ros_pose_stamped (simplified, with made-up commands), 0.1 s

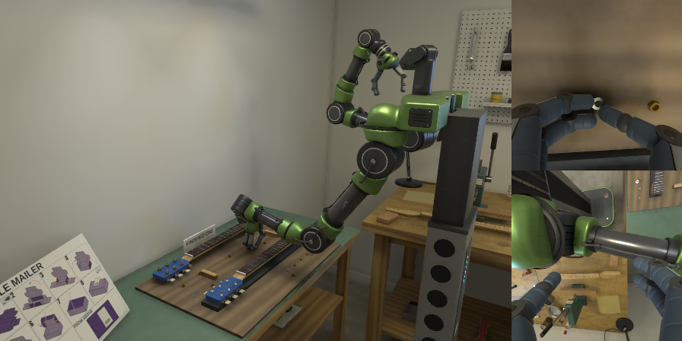R 222 -274 1547, -17 4 -98, 99 0 -17, 90, tips 0 -54 146, 12 53 147, -12 53 147. L 616 128 878, -1 -6 -100, -8 -99 6, 3, tips 0 11 130, 12 -11 131, -12 -7 130. Base. Camera -280 1441 1672, 54 -79 -27, -82 -57 1
right_pose: {position: {x: 0.2223, y: -0.2737, z: 1.5473}, orientation: {x: -0.705, y: -0.704, z: 0.046, w: 0.076}}
right_gripper: {position: 0.0899}
right_thumb: {thumb_x: 0.0000, thumb_y: -0.0540, thumb_z: 0.1458}
right_index: {index_x: 0.0115, index_y: 0.0530, index_z: 0.1468}
right_middle: {middle_x: -0.0115, middle_y: 0.0530, middle_z: 0.1468}
left_pose: {position: {x: 0.6163, y: 0.1285, z: 0.8784}, orientation: {x: 0.999, y: -0.040, z: -0.001, w: 0.032}}
left_gripper: {position: 0.0027}
left_thumb: {thumb_x: 0.0000, thumb_y: 0.0108, thumb_z: 0.1297}
left_index: {index_x: 0.0115, index_y: -0.0115, index_z: 0.1313}
left_middle: {middle_x: -0.0115, middle_y: -0.0067, middle_z: 0.1296}
base: {forward: 0.0000, left: 0.0000, turn_left: 0.000}

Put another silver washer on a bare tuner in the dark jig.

right_pose: {position: {x: 0.2222, y: -0.2739, z: 1.5473}, orientation: {x: -0.705, y: -0.704, z: 0.045, w: 0.076}}
right_gripper: {position: 0.0901}
right_thumb: {thumb_x: 0.0000, thumb_y: -0.0543, thumb_z: 0.1458}
right_index: {index_x: 0.0115, index_y: 0.0526, index_z: 0.1468}
right_middle: {middle_x: -0.0115, middle_y: 0.0526, middle_z: 0.1468}
left_pose: {position: {x: 0.6119, y: 0.1427, z: 0.8926}, orientation: {x: 0.999, y: -0.027, z: -0.001, w: 0.032}}
left_gripper: {position: 0.0000}
left_thumb: {thumb_x: 0.0000, thumb_y: 0.0067, thumb_z: 0.1273}
left_index: {index_x: 0.0115, index_y: -0.0074, index_z: 0.1294}
left_middle: {middle_x: -0.0115, middle_y: -0.0067, middle_z: 0.1295}
base: {forward: 0.0000, left: 0.0001, turn_left: 0.000}
